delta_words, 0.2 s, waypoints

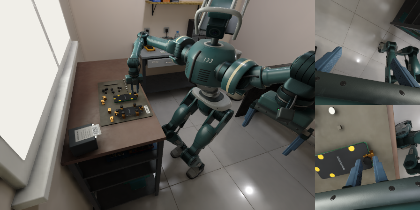R -135 590 891, 0 100 0, 96 0 29, 24. L 328 331 288, 0 100 0, -54 0 84, 110. Base. Camera 649, 2 62 78, 100 -4 0

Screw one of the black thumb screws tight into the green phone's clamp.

R up 4 tipaway 0 L right 0 B500500500
